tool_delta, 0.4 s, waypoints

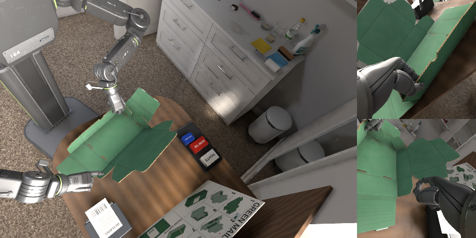R -162 810 154, 10 99 4, 94 -10 33, 0, tips 28 65 79, 24 93 102, 5 34 53, -8 32 50, -19 31 46. L -115 839 475, -6 99 8, -59 -10 80, 0, tips 16 -27 104, 17 -37 104, 4 -35 100, -10 -38 103, -24 -40 92. Base. Camera 888, 19 86 48, 98 -22 0

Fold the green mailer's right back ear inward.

R505494562500499501500t500500500i500501500m500500500r500500500l500500500 L500499508500500500500t501469485i498514492m500500501r500500500l500500500 B500500500
